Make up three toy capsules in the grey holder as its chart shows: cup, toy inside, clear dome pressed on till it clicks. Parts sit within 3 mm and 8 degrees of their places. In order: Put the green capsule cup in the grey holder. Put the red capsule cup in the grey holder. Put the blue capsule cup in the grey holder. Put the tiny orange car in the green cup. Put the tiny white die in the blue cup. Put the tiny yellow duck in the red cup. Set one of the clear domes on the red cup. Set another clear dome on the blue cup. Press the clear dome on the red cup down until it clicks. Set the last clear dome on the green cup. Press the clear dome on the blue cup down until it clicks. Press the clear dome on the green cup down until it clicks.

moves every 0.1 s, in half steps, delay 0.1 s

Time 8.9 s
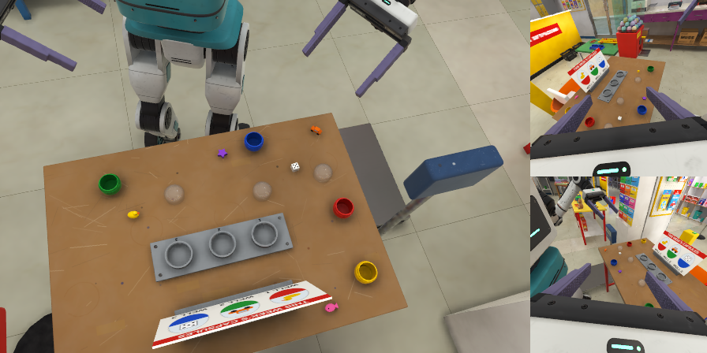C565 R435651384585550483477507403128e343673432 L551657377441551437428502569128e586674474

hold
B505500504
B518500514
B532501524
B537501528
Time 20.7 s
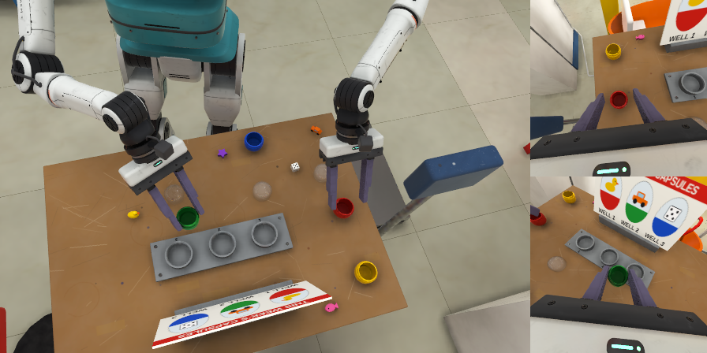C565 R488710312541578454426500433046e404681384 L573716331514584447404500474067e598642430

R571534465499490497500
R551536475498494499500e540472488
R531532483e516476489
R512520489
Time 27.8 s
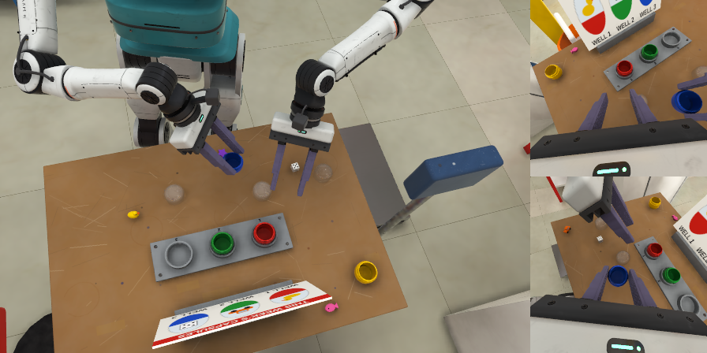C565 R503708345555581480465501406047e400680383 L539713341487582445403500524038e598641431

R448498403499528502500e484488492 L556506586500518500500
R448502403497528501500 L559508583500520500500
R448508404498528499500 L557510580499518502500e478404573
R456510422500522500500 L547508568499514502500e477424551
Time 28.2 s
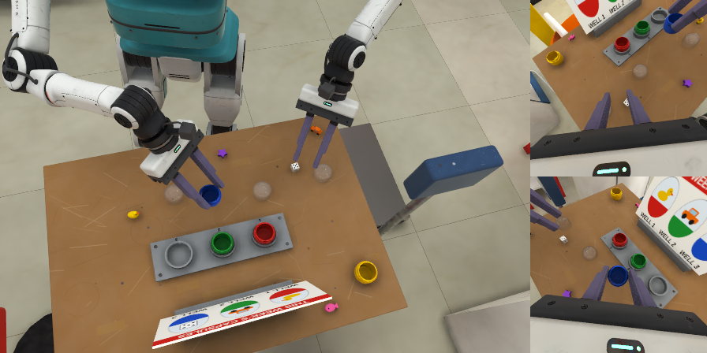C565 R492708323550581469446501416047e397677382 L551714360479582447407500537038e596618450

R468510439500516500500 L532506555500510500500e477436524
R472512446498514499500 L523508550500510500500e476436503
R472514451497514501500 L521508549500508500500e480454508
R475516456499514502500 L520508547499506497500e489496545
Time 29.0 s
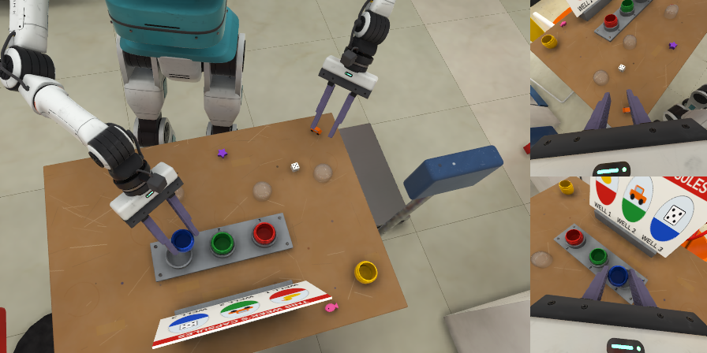C565 R480715302543581460431500428047e398675380 L560717382472581448412501548038e589610470

R486526478 L501510540500506500500e485516544
L498504518
R499502497
hold
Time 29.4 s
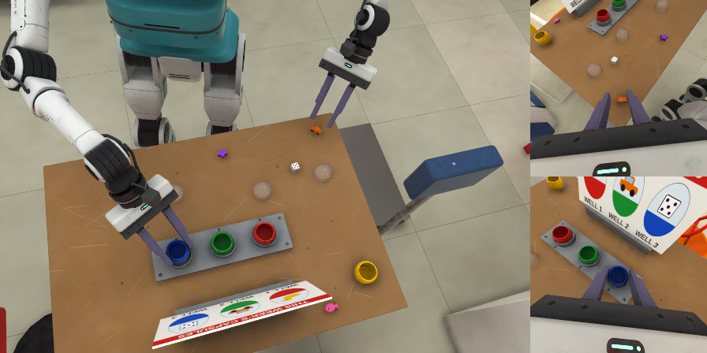C565 R478719299542581459430500428047e399675380 L560718387471581449413501550038e587612476

hold
L490490480500508500500
L477476456502516501500
L458470444502522501500
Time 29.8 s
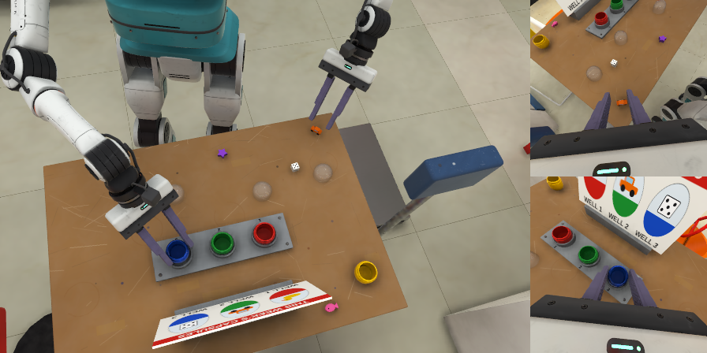C565 R478719299542581459430500428047e399675380 L557715381467581452418500557038e589612472

L440468440501526498500
L425466441501530498500
L417468445500530500500
L416470449500532500500
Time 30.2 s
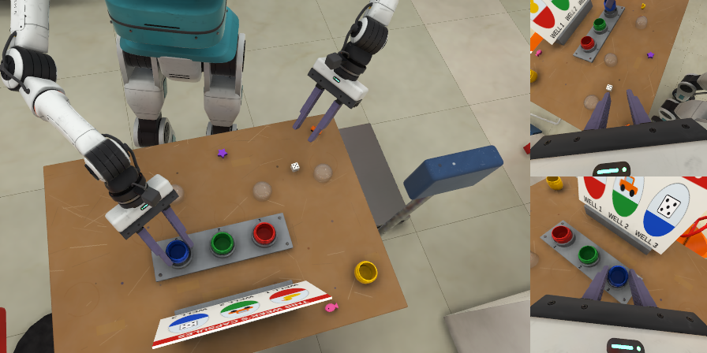C565 R478719299542581459430500428047e399675380 L542709370459582460431500572038e595616457

L416470449501532498500
L417472445501532498500
L421476440501534498500
L422478438500534500500
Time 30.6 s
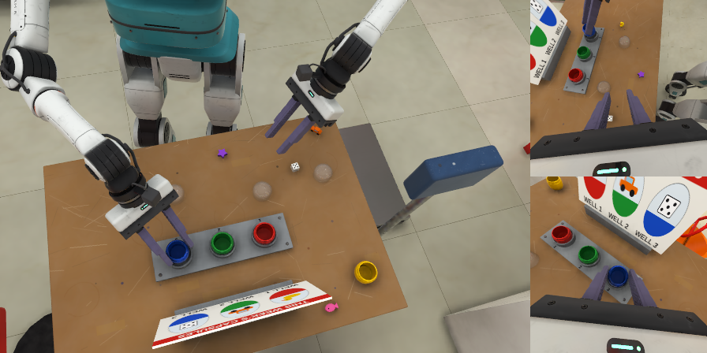C565 R478718299542581459430500428047e399675380 L524703358451583473451500587038e599634437

L424480437500532500500e476594382
L425484439501530498500e462576382
L429488442499528497500
L440494453498522499500
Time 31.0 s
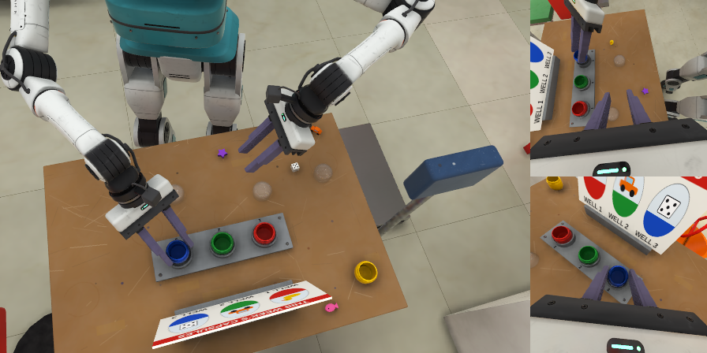C565 R478719299542581459430500428047e399675380 L508699344447584485473500596038e591652411

L456498466500514500500
L476498484500508500500
hold
hold
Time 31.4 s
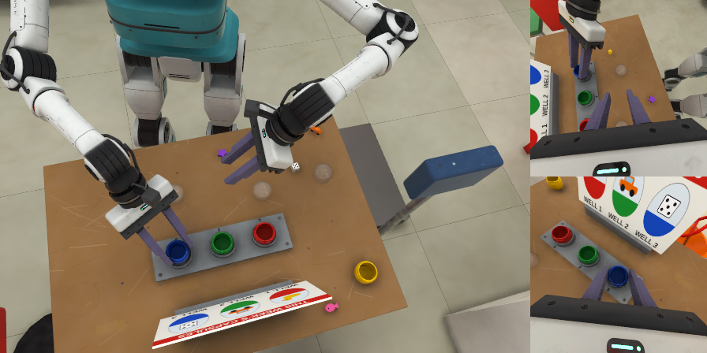C565 R478719299542581459430500428047e399675380 L502699340447584490481500598038e586655403

hold
R501512498
R503522499
R502522501 L501500498
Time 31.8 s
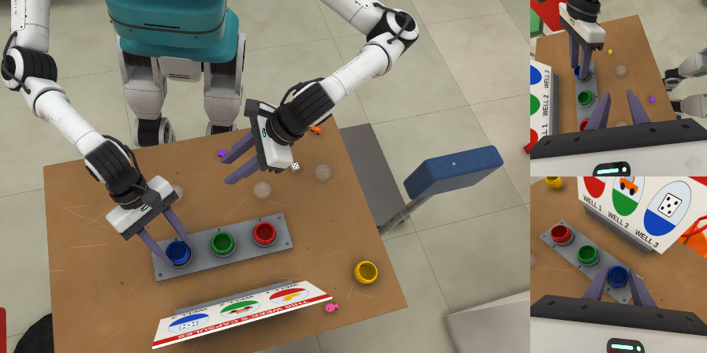C565 R478721298542581459430500428047e399676381 L502699340446584489481500598038e586655403

R500514500500500500521
R500508500
hold
hold
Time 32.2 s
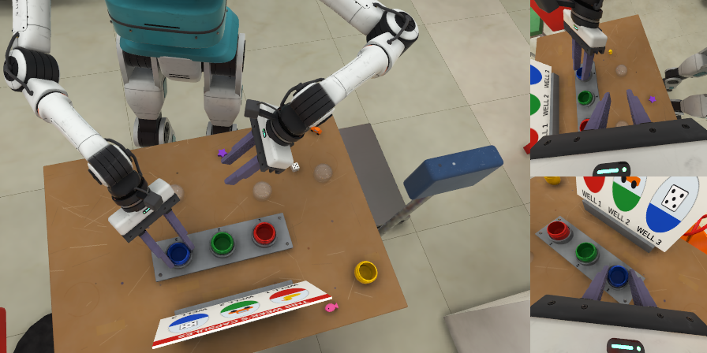C565 R478723298542581459430500428050e399676381 L502699340446584489480500598038e586655403

hold
hold
R500494500 L503500503500498500500
R500474500 L520502517500492500500
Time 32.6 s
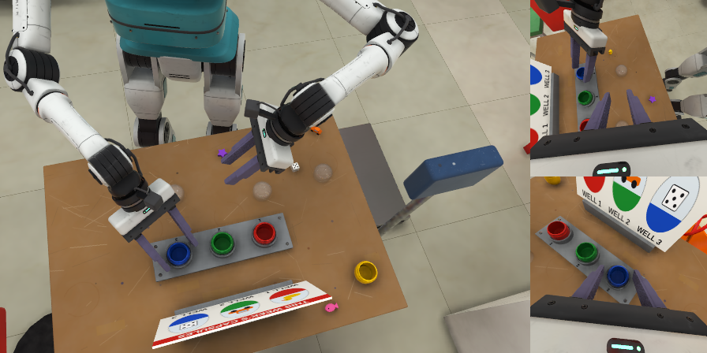C565 R478723299542581459430500428068e399676381 L502699340446584489480500598038e586655404

R495450503 L542504533501486498500
R480432515500504500500 L559508549501478498500
R461428527499506502503 L569510559501472498500
R442438540501506503500 L574512563501470498500
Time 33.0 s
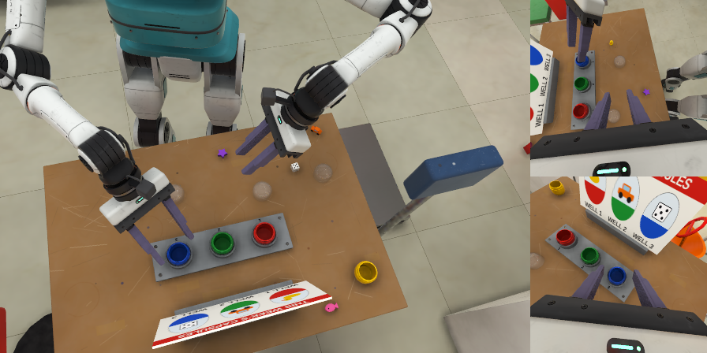C565 R474709302541581458428500430068e393673380 L514700350450584481464500593038e595647421

R429452548504508501500 L578516564501468498500
R423466554504510501500 L578520562503468499500
R420478557503510503500e431514530 L582522559503468499500
R417486559503508503500 L586526552503466499500e486418592
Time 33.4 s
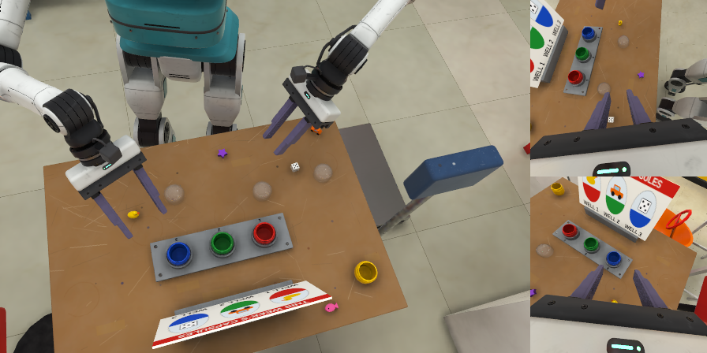C565 R455700315536582456423499436071e378675384 L534705365458585468440500580038e598626445

R419492559504508501500 L589528549503466499500
R420494556504508501500 L590528547501468498500
R423496552504508501500 L584532551503470499500
R439498545504506501500 L573536558503472497500
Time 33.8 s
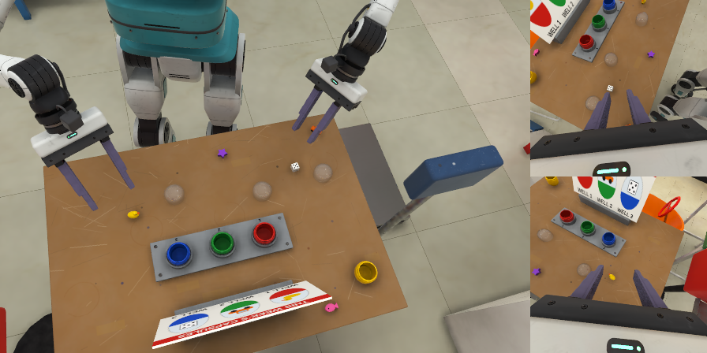C565 R440698326533583455420500440071e362676394 L551711375466586461424500565038e593612461

R455500533503504503500 L559536562503474497500
R475502517 L538532557503480499500
R492502506 L521528545501486498500
L511516525501492498500
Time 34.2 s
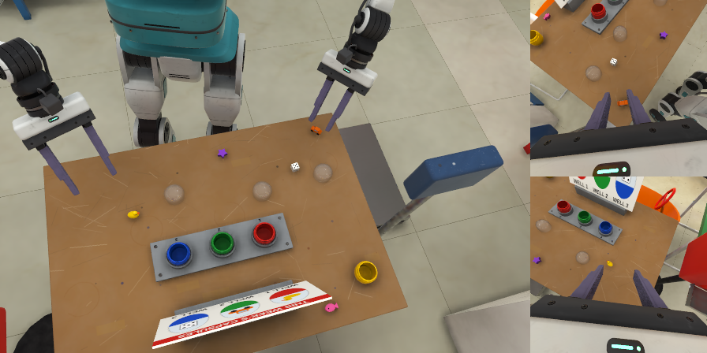C565 R434698330532584455419500442071e357676398 L560718387474586456414500551038e588606467

L504504508
hold
hold
L497516497
